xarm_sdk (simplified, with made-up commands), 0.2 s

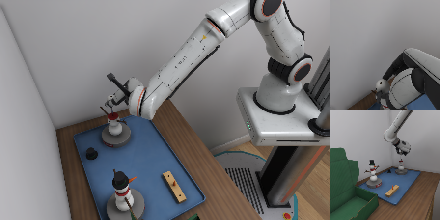R 727 32 231, 70 -29 -65, -39 -92 -1, 21, tips 21 37 176, 21 95 178, 9 64 89, -14 61 80, -31 60 72. Base. Camera 544 743 814, -2 -74 -67, -100 2 1
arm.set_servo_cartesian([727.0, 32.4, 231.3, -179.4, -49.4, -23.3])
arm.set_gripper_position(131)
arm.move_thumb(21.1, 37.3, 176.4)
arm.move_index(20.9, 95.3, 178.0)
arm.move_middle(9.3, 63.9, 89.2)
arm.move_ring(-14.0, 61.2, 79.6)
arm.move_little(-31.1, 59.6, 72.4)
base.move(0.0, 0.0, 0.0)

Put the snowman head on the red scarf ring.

arm.set_servo_cartesian([733.3, 35.5, 224.4, -179.2, -49.8, -23.0])
arm.set_gripper_position(37)
arm.move_thumb(22.3, 51.7, 173.2)
arm.move_index(22.9, 81.4, 174.8)
arm.move_middle(9.3, 63.9, 89.1)
arm.move_ring(-14.2, 61.6, 79.3)
arm.move_little(-30.5, 59.6, 72.4)
base.move(-0.1, 0.1, 0.0)
